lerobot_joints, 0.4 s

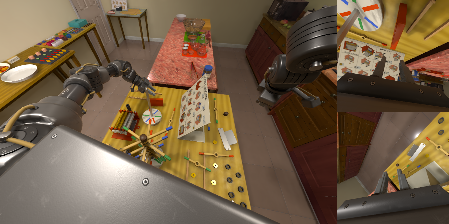R joints 129 16 -124 117 -74 0 116, 547 -222 419, 41 -29 -86, -81 32 -49, 26. L joints 69 42 -85 47 -52 35 30, 653 361 158, 25 -65 -72, 93 36 1, 36. Torso joints 933. Base. Head 22 54. Camera 118 28 759, 55 22 -81, 37 -93 0
{"right_j1.pos": 128.7, "right_j2.pos": 15.8, "right_j3.pos": -123.6, "right_j4.pos": 116.9, "right_j5.pos": -74.3, "right_j6.pos": 0.4, "right_j7.pos": 116.4, "right_grip.pos": 23, "left_j1.pos": 68.9, "left_j2.pos": 42.3, "left_j3.pos": -85.0, "left_j4.pos": 47.2, "left_j5.pos": -52.0, "left_j6.pos": 34.5, "left_j7.pos": 29.8, "left_grip.pos": 33, "t1.pos": 933.1, "forward.pos": 0.0, "left.pos": 0.0, "turn_left.pos": 0.0, "pan.pos": 22.0, "tilt.pos": 54.0}

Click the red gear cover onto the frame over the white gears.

{"right_j1.pos": 128.7, "right_j2.pos": 15.8, "right_j3.pos": -123.6, "right_j4.pos": 116.9, "right_j5.pos": -74.3, "right_j6.pos": 0.4, "right_j7.pos": 116.4, "right_grip.pos": 23, "left_j1.pos": 65.4, "left_j2.pos": 37.4, "left_j3.pos": -86.9, "left_j4.pos": 38.8, "left_j5.pos": -47.8, "left_j6.pos": 37.8, "left_j7.pos": 27.9, "left_grip.pos": 33, "t1.pos": 933.1, "forward.pos": 0.1, "left.pos": 0.0, "turn_left.pos": 0.0, "pan.pos": 21.9, "tilt.pos": 54.0}
